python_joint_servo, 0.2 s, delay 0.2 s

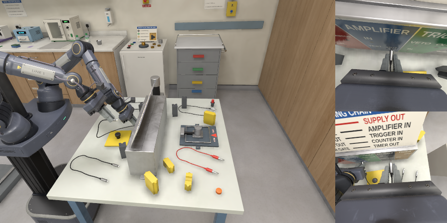R joints -16 27 -4 96 -42 34 39, 588 -161 1061, 54 -1 -84, -1 -100 0, 10. L joints -14 62 7 80 -77 32 76, 645 27 875, 53 0 -84, -1 -100 -1, 10. Torso joints 542. Base. Camera 930 -842 1574, -10 82 -57, 100 9 -4
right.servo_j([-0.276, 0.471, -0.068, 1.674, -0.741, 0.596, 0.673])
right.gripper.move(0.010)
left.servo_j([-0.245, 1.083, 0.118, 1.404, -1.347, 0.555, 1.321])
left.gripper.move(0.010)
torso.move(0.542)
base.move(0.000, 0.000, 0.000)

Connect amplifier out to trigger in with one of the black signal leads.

right.servo_j([-0.274, 0.474, -0.067, 1.671, -0.740, 0.597, 0.670])
right.gripper.move(0.000)
left.servo_j([-0.236, 1.098, 0.127, 1.366, -1.334, 0.560, 1.288])
left.gripper.move(0.000)
